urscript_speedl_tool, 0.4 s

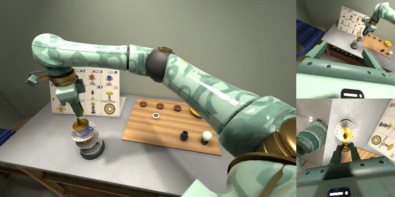R -249 338 336, 0 100 -1, -39 1 92, 27. L -415 128 -14, -7 53 84, 100 -1 9, 110. Base. Head -39 40. Camera 596, 0 64 77, 100 0 0

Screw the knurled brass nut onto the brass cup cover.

speedl(in_tool([0.018, 0.003, 0.004, 0.00, -0.01, -0.04]), a=5) # right
rq_move(255) # right
speedl(in_tool([0.000, 0.000, 0.000, 0.00, 0.00, 0.00]), a=5) # left
rq_move(0) # left
set_base([0.000, 0.000, 0.000])
set_head([0.00, 0.00])
